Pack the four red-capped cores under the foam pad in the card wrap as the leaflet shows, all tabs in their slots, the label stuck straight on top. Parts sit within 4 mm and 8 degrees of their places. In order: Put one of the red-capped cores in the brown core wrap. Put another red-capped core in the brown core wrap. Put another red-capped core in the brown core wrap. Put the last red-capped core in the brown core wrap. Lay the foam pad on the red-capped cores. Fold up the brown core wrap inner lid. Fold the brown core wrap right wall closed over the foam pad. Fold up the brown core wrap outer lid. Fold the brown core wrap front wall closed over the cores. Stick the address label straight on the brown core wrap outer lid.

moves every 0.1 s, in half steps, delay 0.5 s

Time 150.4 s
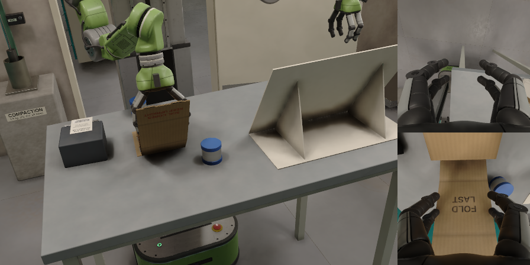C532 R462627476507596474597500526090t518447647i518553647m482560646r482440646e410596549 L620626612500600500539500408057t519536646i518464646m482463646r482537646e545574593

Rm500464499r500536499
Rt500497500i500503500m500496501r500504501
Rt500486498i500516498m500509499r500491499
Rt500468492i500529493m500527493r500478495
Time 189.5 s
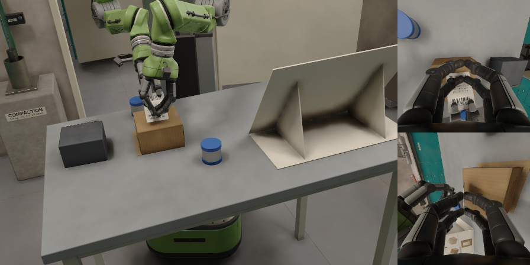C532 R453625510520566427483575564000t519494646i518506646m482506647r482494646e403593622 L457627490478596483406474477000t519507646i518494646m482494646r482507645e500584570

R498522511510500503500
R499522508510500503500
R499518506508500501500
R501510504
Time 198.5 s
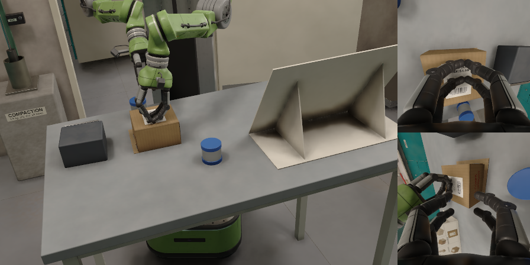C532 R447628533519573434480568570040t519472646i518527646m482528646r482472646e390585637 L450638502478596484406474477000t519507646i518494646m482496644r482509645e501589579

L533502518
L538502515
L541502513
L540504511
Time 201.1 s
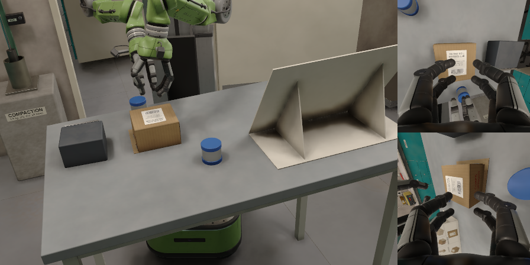C532 R447628533519573434480568570040t519472646i518527646m482528646r482472646e390585637 L453619506478596484406474477031t519524646i518477647m482477646r482523647e502585580

hold
hold
hold
hold
hold
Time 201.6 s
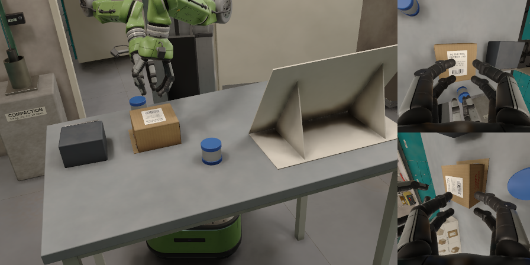C532 R447628533519573434480568570040t519472646i518527646m482528646r482472646e390585637 L454619506478596484406474477031t519523646i518477647m482477646r482523647e502585580

hold
hold
hold
hold
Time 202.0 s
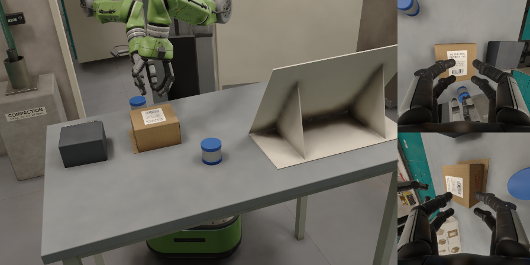C532 R447628533519573434480568570040t519472646i518527646m482528646r482472646e390585637 L453619506478596484406474477031t519523646i518477647m482477646r482523647e502585580

hold
hold
hold
hold
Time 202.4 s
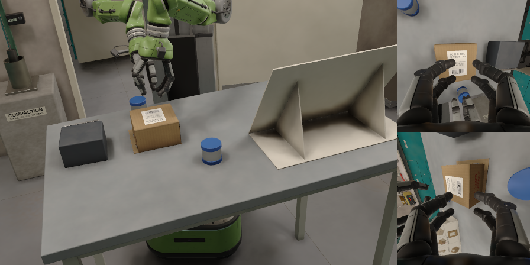C532 R447628533519573434480568570040t519472646i518527646m482528646r482472646e390585637 L453619506478596484406474477031t519523646i518477647m482477646r482523647e502585580

done
